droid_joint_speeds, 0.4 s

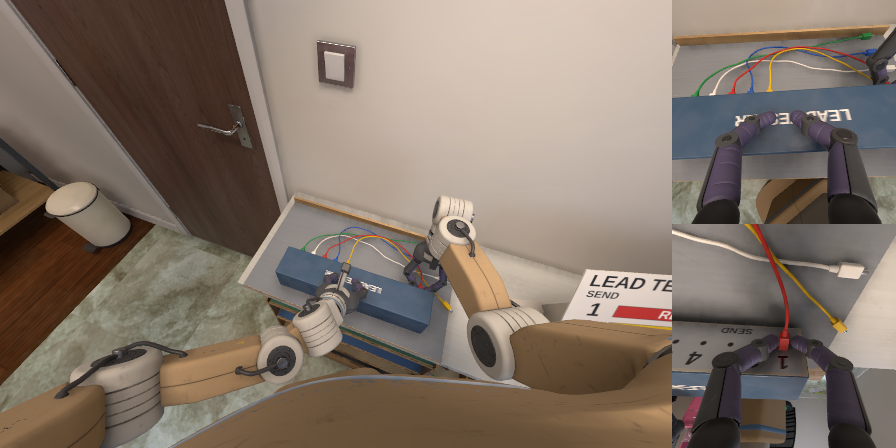R joints 16 0 4 74 23 -108 93, 322 -290 64, -28 16 -95, -49 -87 0, 13, tips 0 -14 145, 0 16 146. L joints 30 -2 -94 76 21 -53 139, 359 -102 108, 61 -39 -69, -54 -84 -1, 16, tips 0 16 145, 0 -17 147. Torso joints 657. Base. Camera 85 -15 738, 58 -12 -81, -20 -98 0

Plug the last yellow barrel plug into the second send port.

[-0.11, 0.13, 0.04, 0.40, -0.27, -0.10, -0.50, 0.86, 0.000, -0.009, 0.002, 0.000, 0.002, 0.003, 0.00, 0.00, 0.00, 0.00, 0.00, 0.00, 0.00, 0.84, 0.000, 0.004, 0.000, 0.000, -0.003, -0.001, 0.000, 0.000, 0.000, 0.000]
